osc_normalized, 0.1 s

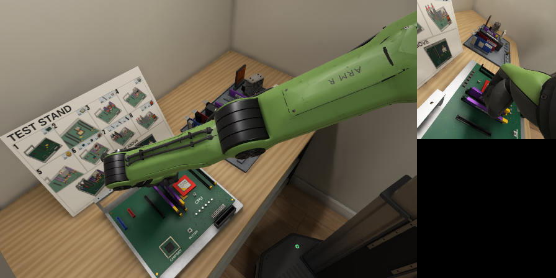R 423 -488 80, 6 0 -100, -97 -25 -6, 0, tips 21 44 80, 17 51 125, 6 43 75, -10 40 66. Base. Camera 482 -114 730, -32 -54 -78, -86 51 0

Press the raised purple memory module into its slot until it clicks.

[0.000, -0.019, -0.007, -0.003, -0.014, 0.001, 1.00, 0.000, 0.000, 0.000, 0.000, 0.000, 0.000, 0.000, 0.000, 0.000, 0.000, 0.000, 0.000, 0.000, 0.000, 0.000]
